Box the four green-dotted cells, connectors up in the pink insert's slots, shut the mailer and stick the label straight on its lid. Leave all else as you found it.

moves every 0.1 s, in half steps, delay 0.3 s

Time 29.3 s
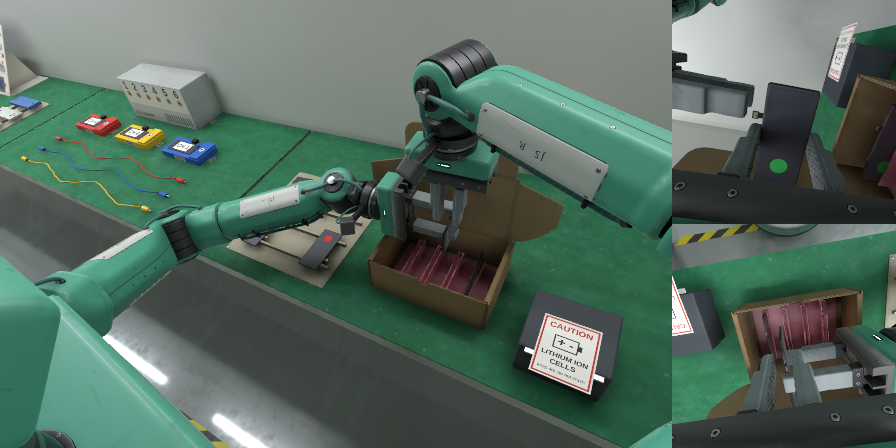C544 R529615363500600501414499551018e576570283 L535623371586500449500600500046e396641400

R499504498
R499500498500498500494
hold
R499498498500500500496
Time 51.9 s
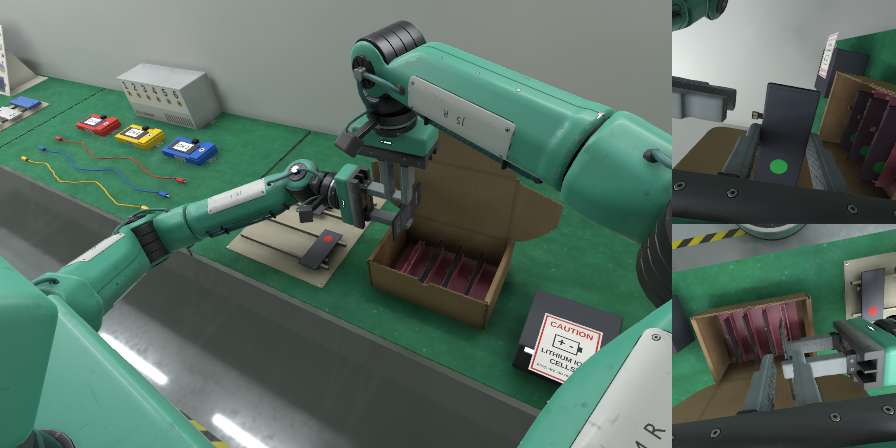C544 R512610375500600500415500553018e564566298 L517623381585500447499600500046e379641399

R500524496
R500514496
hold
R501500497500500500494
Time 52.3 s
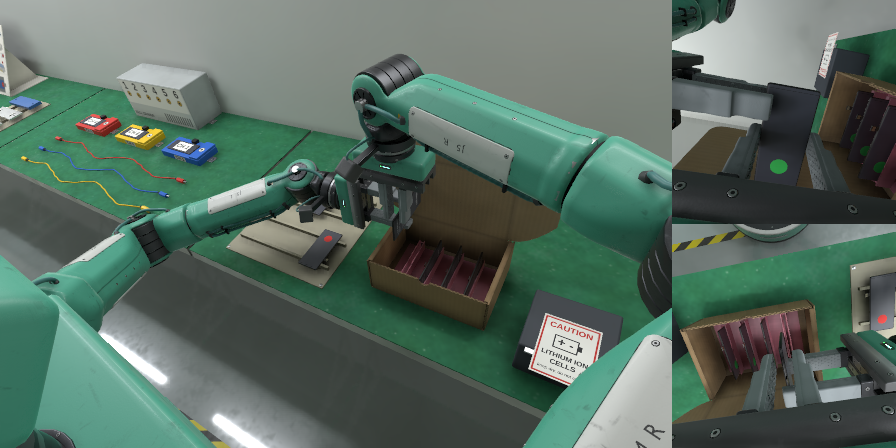C544 R511620373499600499415499553018e565570298 L517623381585500448499600500046e379641399

hold
R501498497500500500495
R501498497500500500496
R499498498500500500497
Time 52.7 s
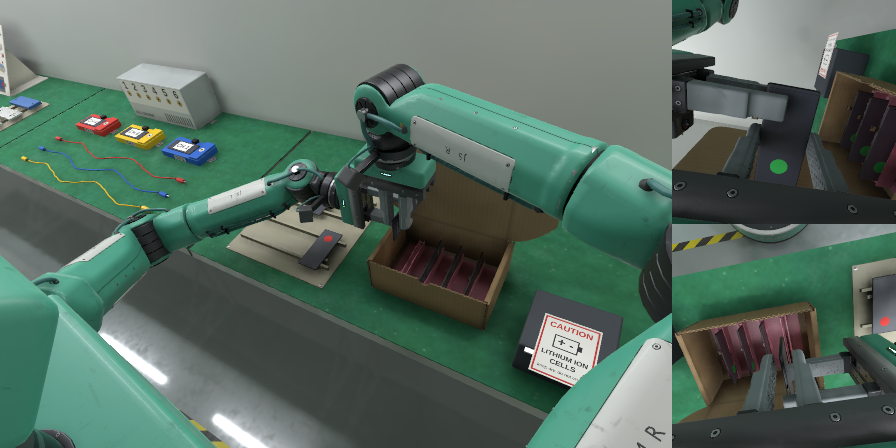C544 R511621373498600499415499553012e565571298 L517623381585500448500600500046e379641399

R499498498500500500497
hold
hold
L501498497502500499515
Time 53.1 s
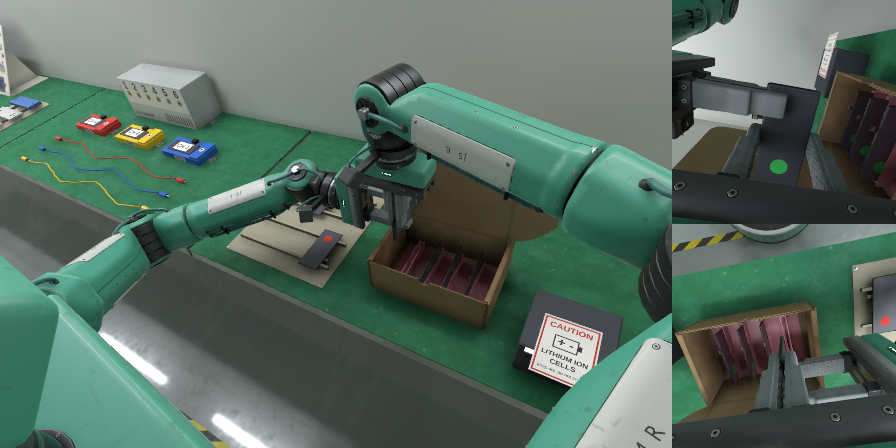C544 R511621373498600499415499553003e565571298 L517623381585500447499600500046e379641399

R500498496500500500504
hold
R501498497
L499498498
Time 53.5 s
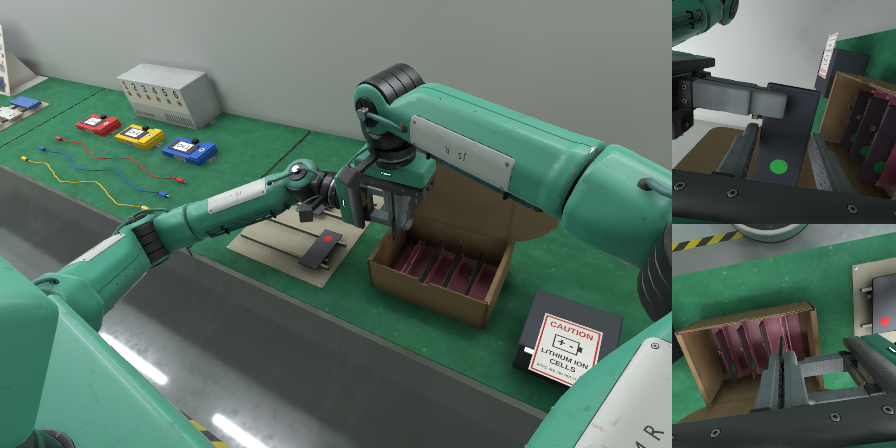C544 R511621373499600499415499553003e565571298 L517623381585500447500600500061e379641399

L489498504
L473496513498500501494
R499498498502500499500 L457492525495498503500
R499502498 L446488531488496507500
R502514499505500497500 L448478530477492511494
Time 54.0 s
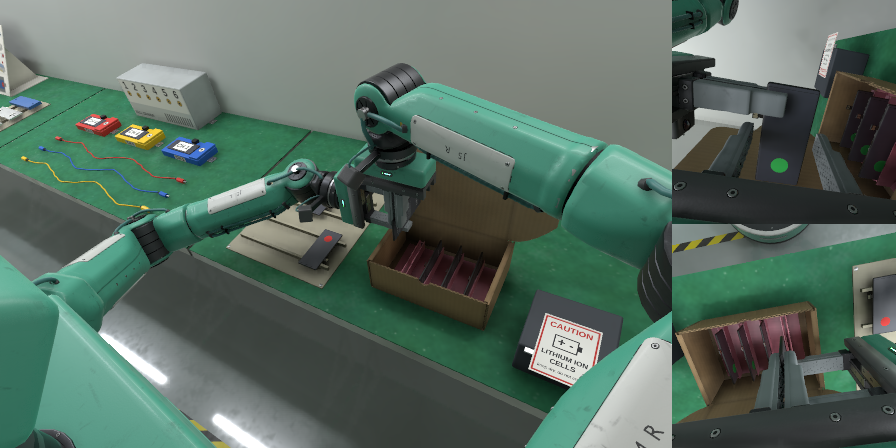C544 R511621373498600499415499553003e565571298 L515623382585500447500600500061e377641399

R503530501510500494500 L457466525466490517500
R504544502514500492500 L465460520459486524494e454448508
R504554502515498489500e506514499 L471456517453484527500e453438511
R503558501513498490500e504516500 L472458519452484525494e460438507
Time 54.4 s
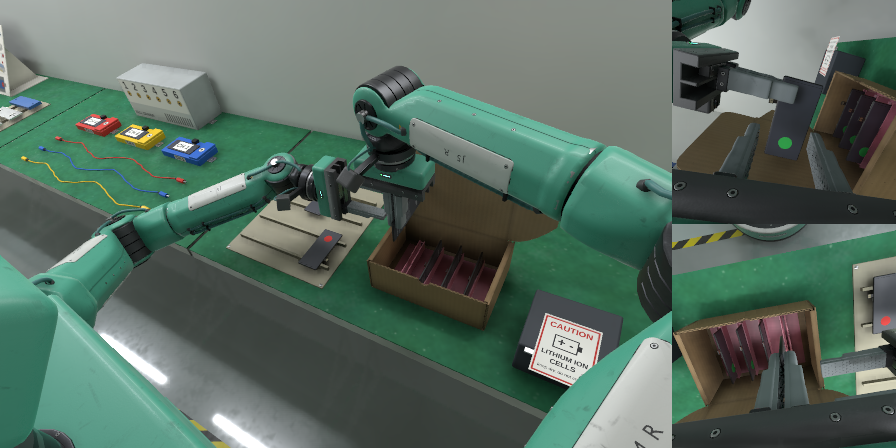C544 R511623374500600502415499553003e566572298 L504620389587499451494599487049e366637398

R503558501511500491500 L474458520451484526500
R502554499507500496500 L484460521451484526494
R501552497 L500462523451484526500
R501544497 L518470527452486528495
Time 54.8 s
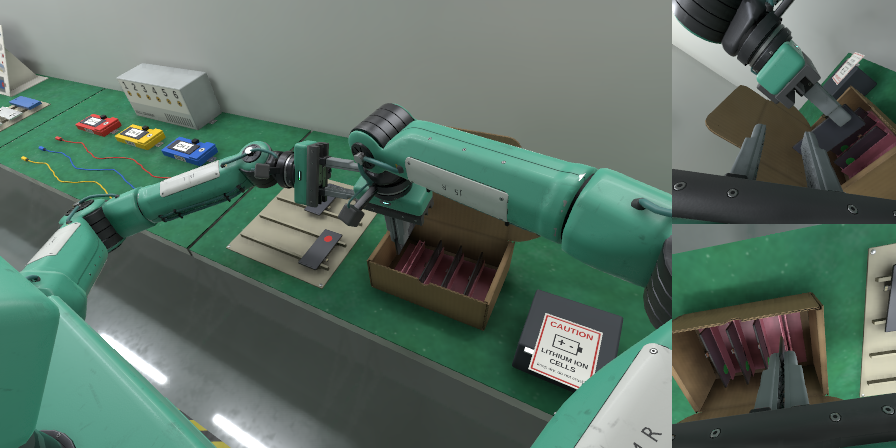C544 R512635375507599511415500552003e567575298 L498611393592501461479586453037e356623400

R502532499 L531474530453486527500
R501518497 L540476532453484527500
L541476531452482528500
L538476529455484526500
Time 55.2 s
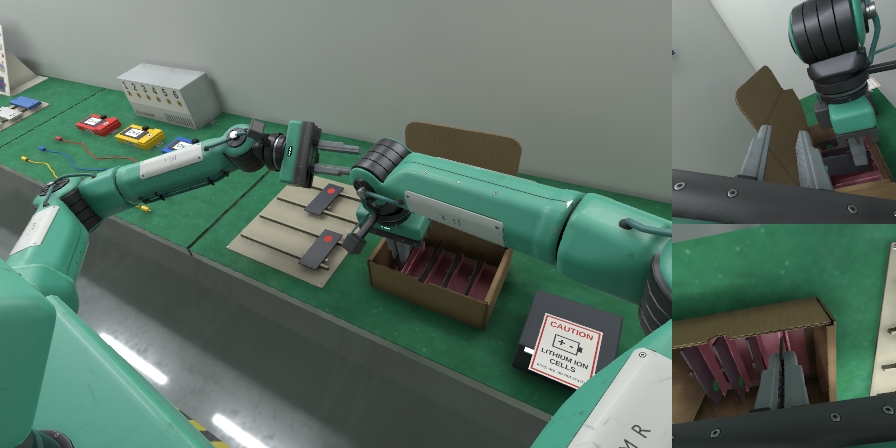C544 R512646375508599513415500552003e568580298 L499604399595508470471558424026e356610403

R501498497e500502500 L535478528458486522500e538432513
Re498500501 L526484522466488517500e532446511
L518488511479492512500
L508492502490496506500
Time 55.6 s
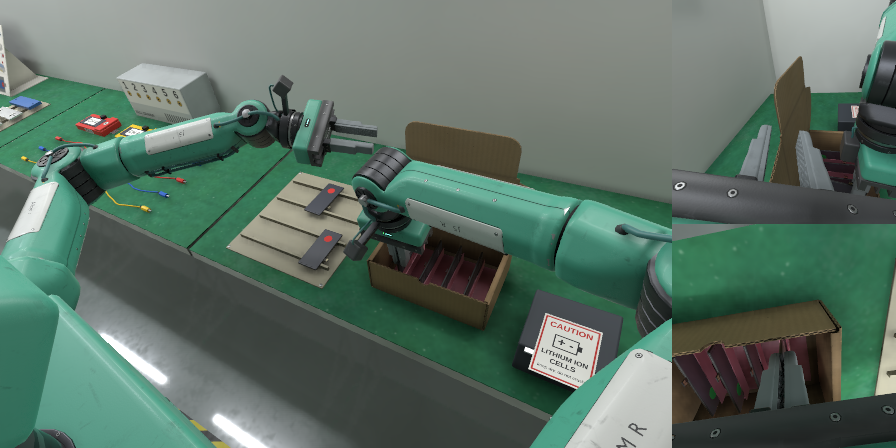C544 R512648375508599513415500552003e568581298 L507600406596517477473524407026e364595406

hold
hold
hold
R499502498 L501498497
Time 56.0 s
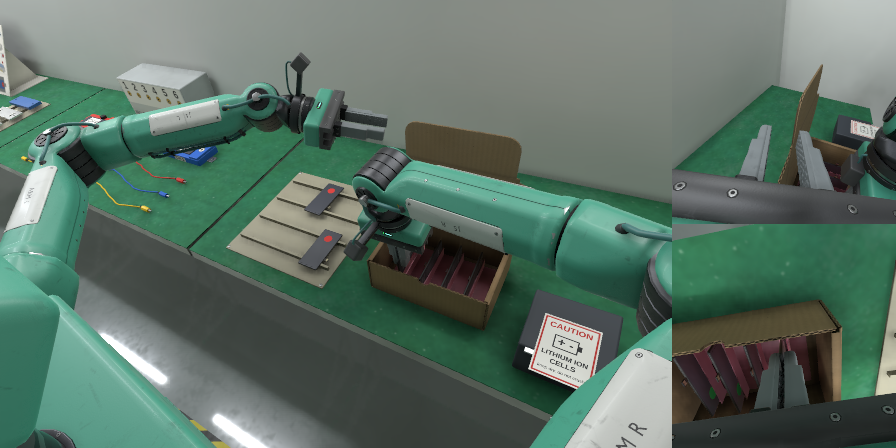C544 R512648375508599513415500552003e568580298 L510598409596520479477508403026e366591407

R499506498
R498512497
R500514496
R500516496
R500516496
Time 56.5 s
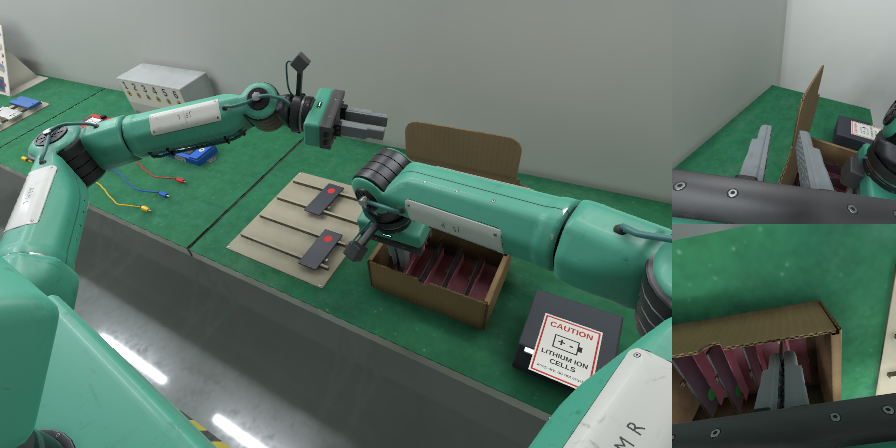C544 R512649375508599513415500552003e568581299 L510598409596520479477508403026e366591407

R497512495
R497504495498500501500
R500500496495500503500
R500500496494500506500
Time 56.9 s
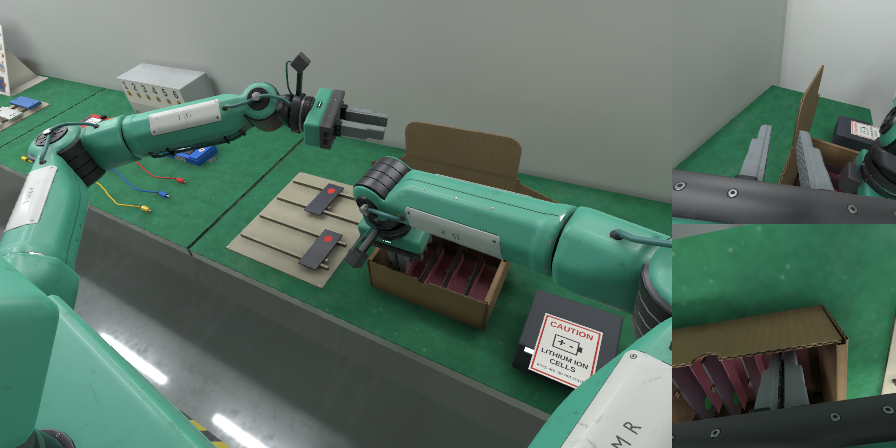C544 R512653375508599513415500552003e568583299 L510598409596520479477508403026e366591407

R501502497491500508500
R502504499488500507500
R500506500488500507500
R500508500491500505500
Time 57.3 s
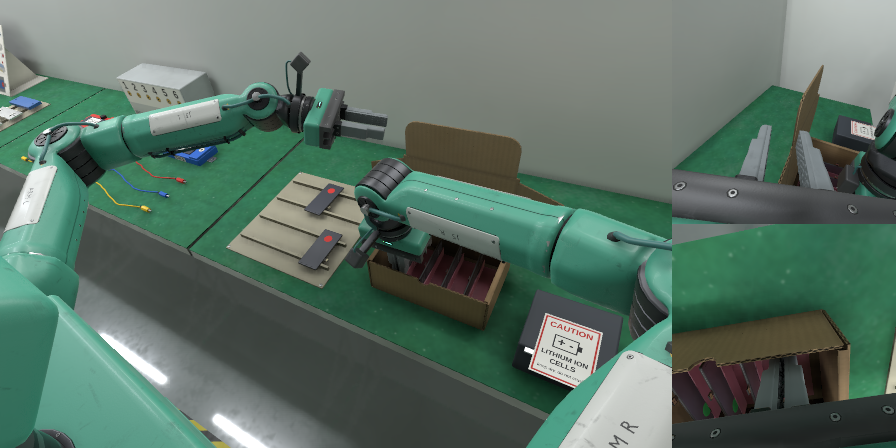C544 R511653374506599509415500552003e568585299 L510598409596520479477508403026e366591407

R502506499495500503500
R502504499497500502500
R502502499
hold
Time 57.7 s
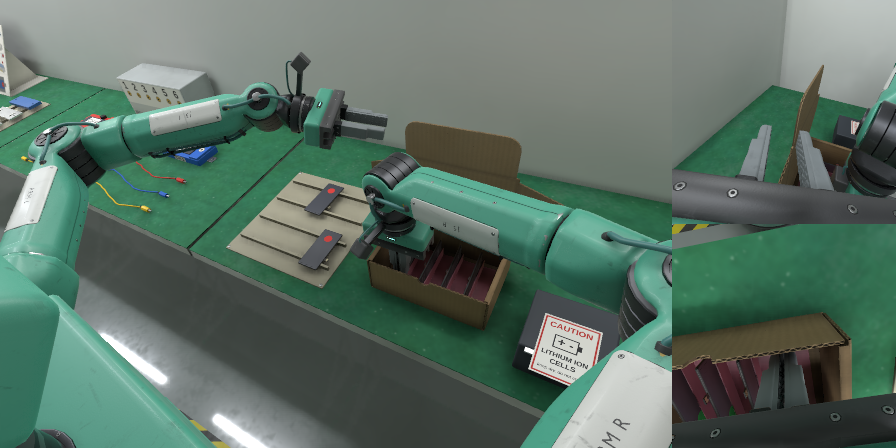C544 R511655375501600501415500552003e567587301 L510598409596520479477508403026e366591407

hold
hold
R501498497500500500515
hold
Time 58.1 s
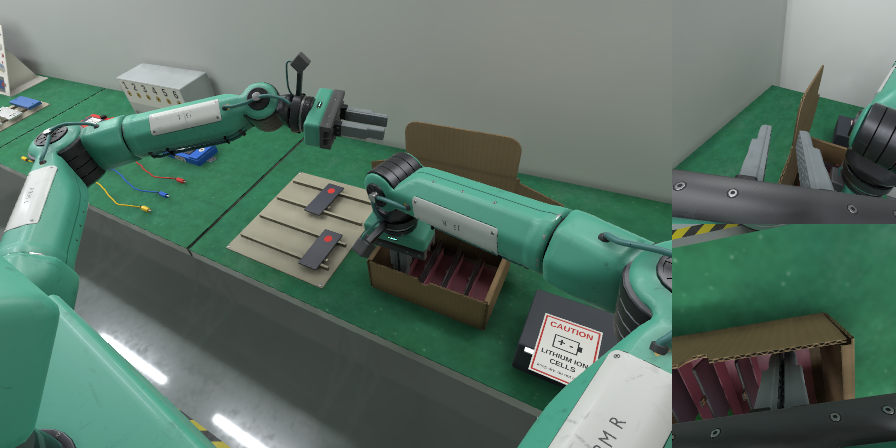C544 R512656375500600500415500552003e566587301 L510598409596520479477508403026e366591407

hold
hold
R501490497
R501474497
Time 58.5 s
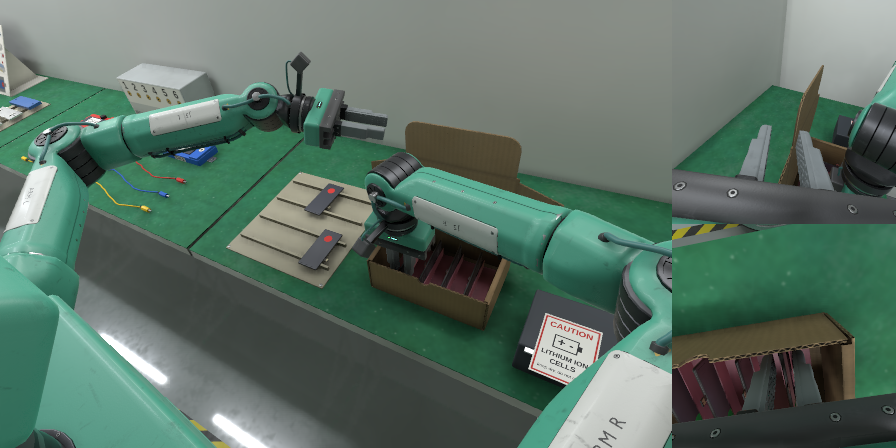C544 R512656375500600500415500552018e566587301 L510598409596520479477508403026e366591407

R500454496502500499500 L503498494
R499436491503500498500 L508498491
R500436479510500494500 L519498484501498502500
R497452463521502488500 L534498475
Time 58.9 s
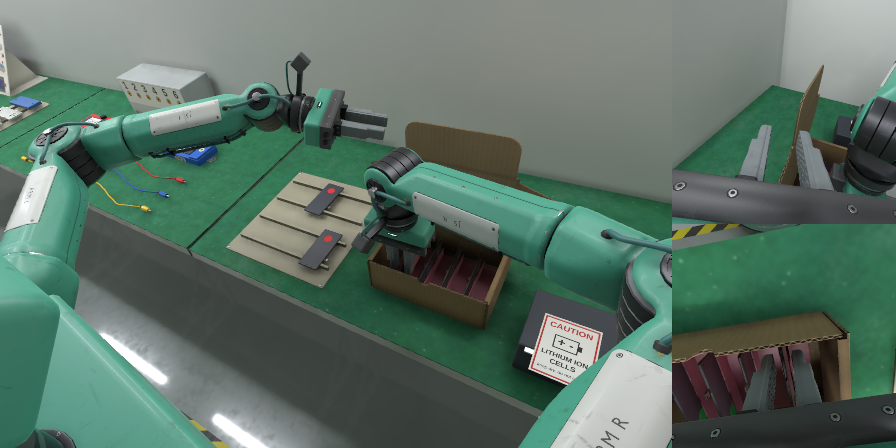C544 R512649375501600500415500552018e567585301 L511598409596520479477508403026e366591407

R496480454524502486500 L542496469502498499500
R497500460521500488500 L544498468
R498514476512500493500 L534498475511500498500
R498518489 L524502481523504496500
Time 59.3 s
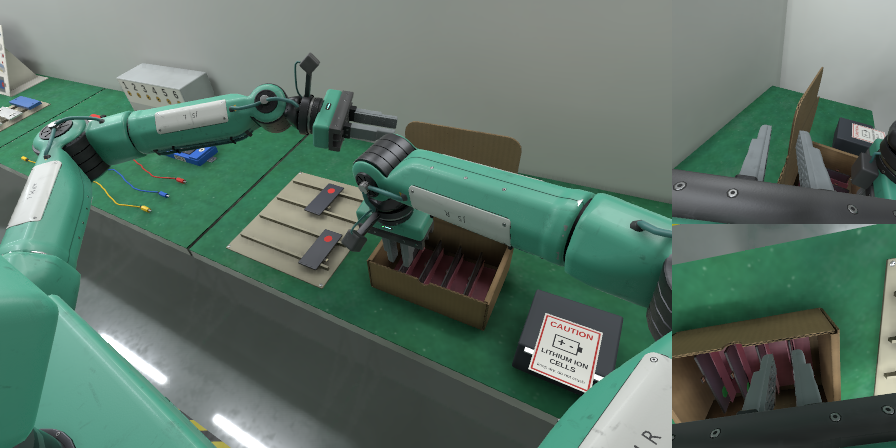C544 R511641368508599513415500553018e570577295 L517598405596521480478509403026e372587408

R500518496 L512502484537508492500
R499510498 L502504487551512489500
R499508498e498502504 L497504490560514488500
Re498500504 L495508491562514487500
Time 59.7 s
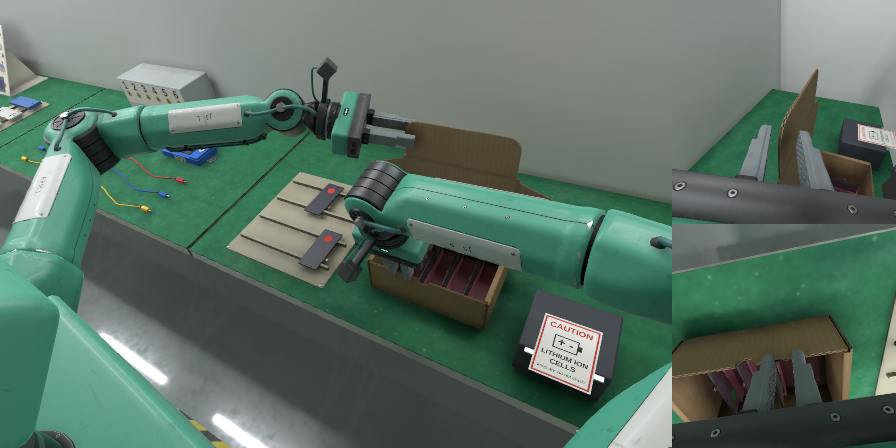C544 R511644366511598518415500553018e571578293 L523598401596521481476524406026e377586409

L497506490562514487500
L496506489562514487500
L495506487562512487500
L493508483562512487497
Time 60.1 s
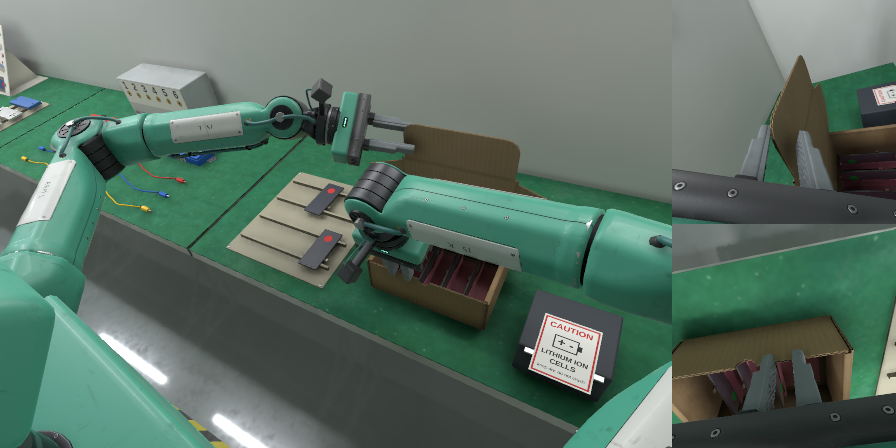C544 R511644366512598518415500553018e571577293 L522600399596521480471565430026e376591409

L491510480562514487508
L491512480563514489500e495516499
L491512480565514488500e493506500
Re499506503 L492514482563512489500e495510499
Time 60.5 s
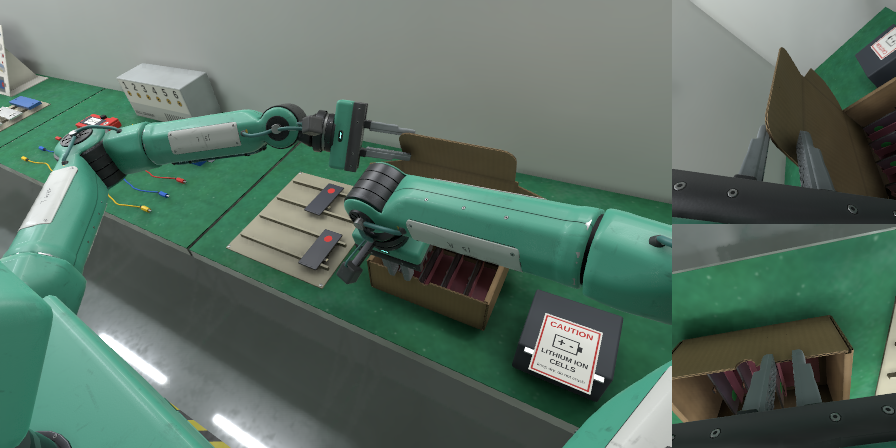C544 R511644366512598518415500553018e571577293 L520601396596520480474591468027e374596409

L492518482565512488500e495514499
L492520482565514488500
L493522481563514489500
L494528482561514490500
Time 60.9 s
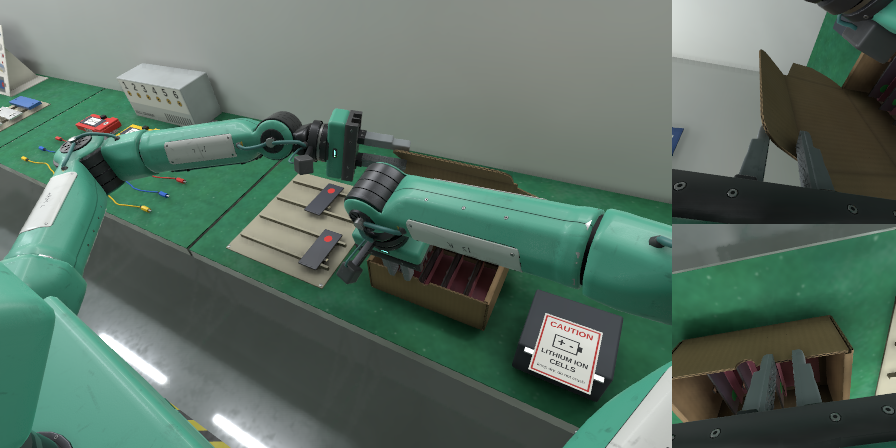C544 R511644366512598518415500553018e571577293 L517604393596520481483597515027e372598409

L495532484561512490500
L497534488561512490500
L500532493560514488500
L502532499558514489500e502520499
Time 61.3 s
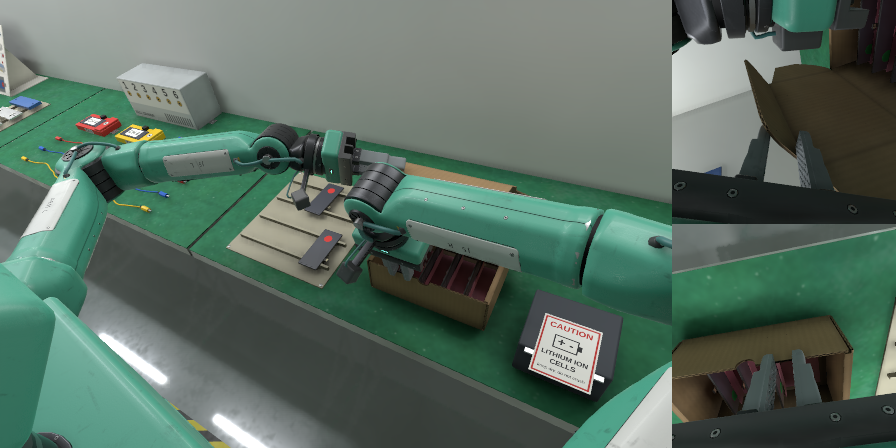C544 R511644366512598518415500553018e571577293 L515609389596520481495581558027e371603408

L503526501551510491500e506518499
L503518501535506493500e506516499
L503512501520504498500e504512500
L501504502504500500500e503500501
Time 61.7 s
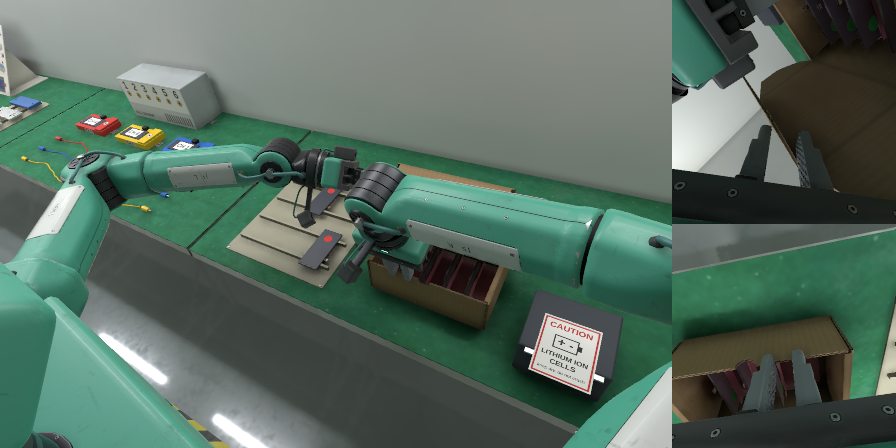C544 R511644366512598518415500553018e571577293 L516615389596520481508547588026e370607408

L500496500487496505524
L500486500468492509500
L503478501450490510500
L505472501438486513500
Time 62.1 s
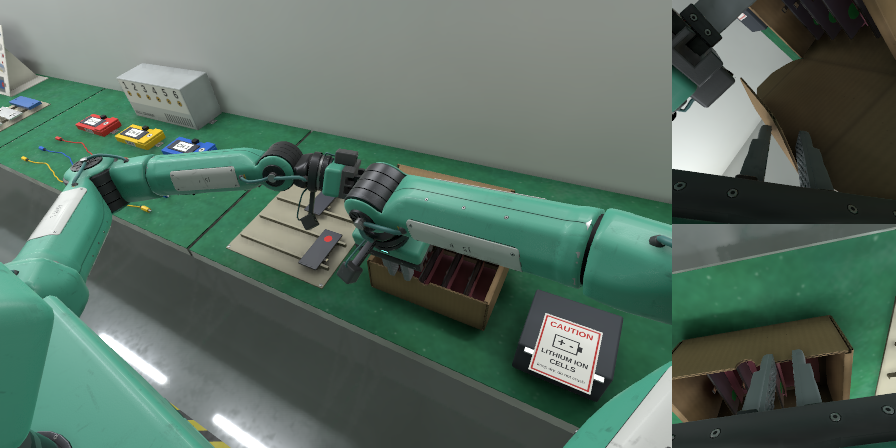C544 R511644366512598518415500553018e571577293 L516615389596521481508546588029e371608408

L503468510435486515500
R499504498 L498470517438486513500e501480502
R504494495499502503482 L483480526450488510500
R513480490499506505500 L458486536467492510500
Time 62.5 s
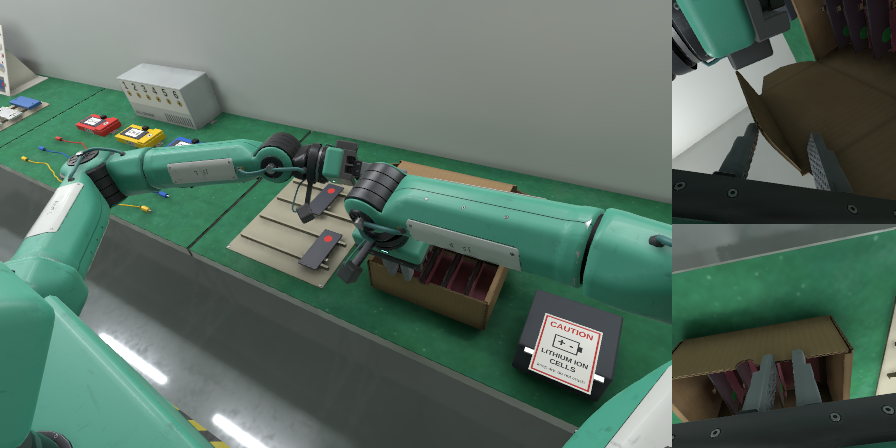C544 R511644366512598518415500553018e571577293 L516610391596521481495578562050e371604408

R533468476499514514500 L448494537475492512460
R560464456498526524500 L449500536472488519460
R588466437497538534500 L461504532467484526462
R605472430496544541500e567528364 L469504530463482531500
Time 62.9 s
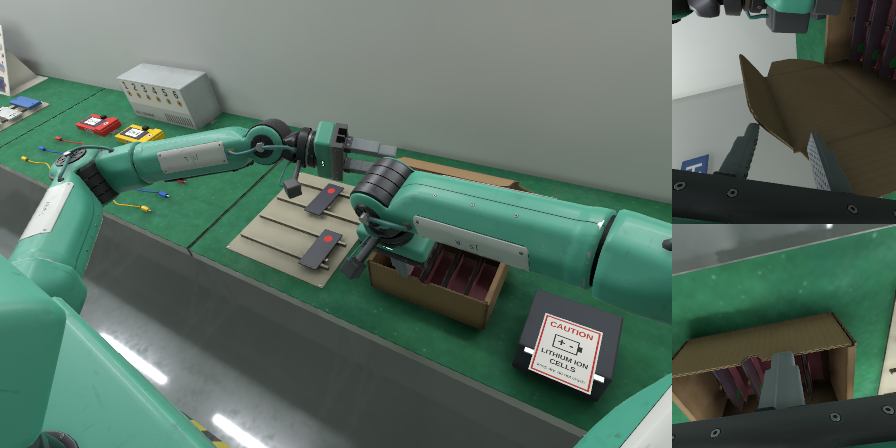C544 R514641364507598517418496557000e574577288 L509608398595523481485592536038e364603406

R608474430496546544500e555528359 L469506530459480533500
R607472433496548544500 L465506532457480534500
R606470448496550544500 L465506532456480532500
R609466473494552545500 L467506531456480532500
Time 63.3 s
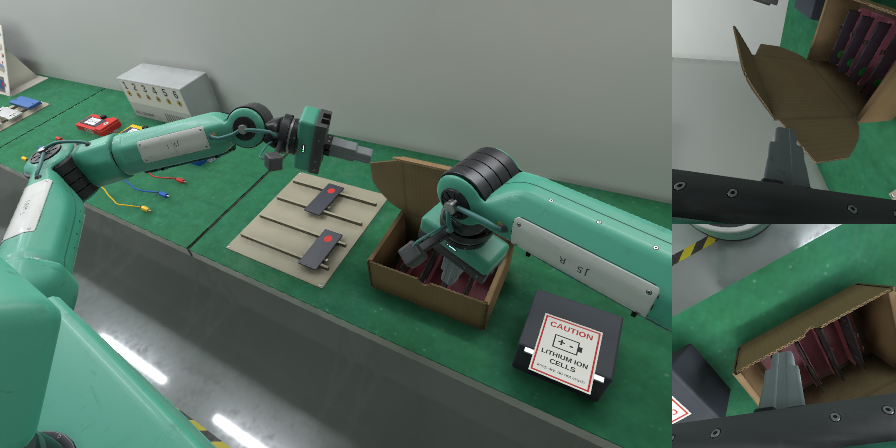C544 R535635350484597516443478579000e588581260 L501609405591539485462592507000e359596405

R610464503495552547500 L474512527459480533500
R609464524495552547500 L483520522459480533500e522474506
R598470540495548542500e501514509 L494528517457480534500
R579478556496542537500e499506533 L503536512457480534500
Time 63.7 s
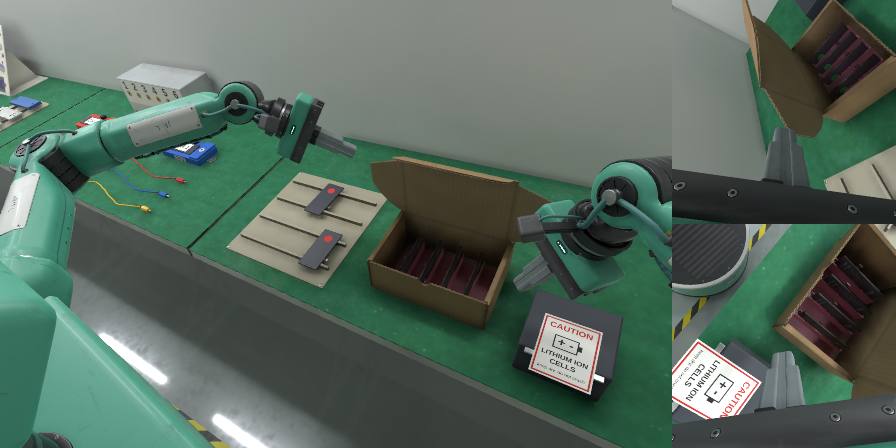C544 R558627344459588524486468594000e592588239 L494611412582554483443577472000e358591404

R555490567498534529500 L509540508458482531500
R538500573498526524500 L511542507458482531500
R523502563498518517500 L510536506465482527500
R511502540501512509500 L506526503475486521500
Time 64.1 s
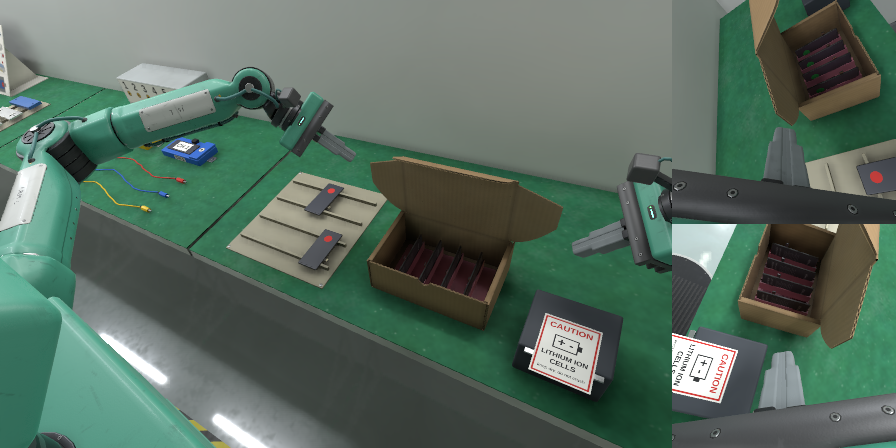C544 R576623355445575536524473593000e592591243 L495618415570566474434548442000e366588406

R505498516501506502500 L502512499485494511500
hold
hold
R497500499500500500500 L500498500
